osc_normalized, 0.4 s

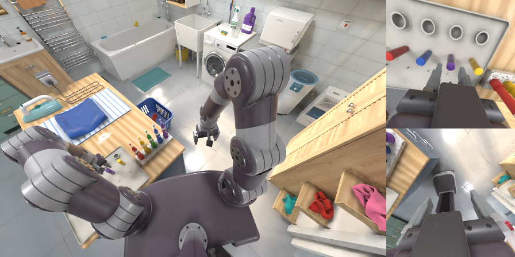R 318 -145 271, 0 0 -100, 0 -100 0, 94. L 337 450 102, -1 -1 -100, 60 -80 0, 42. Base. Camera 10 -13 889, 53 -11 -84, -21 -98 0

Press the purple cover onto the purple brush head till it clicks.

[0.000, 0.000, 0.000, 0.000, 0.000, 0.000, -1.00, 0.000, -0.001, -0.036, 0.000, 0.000, 0.000, 0.11, 0.000, 0.000, 0.000]
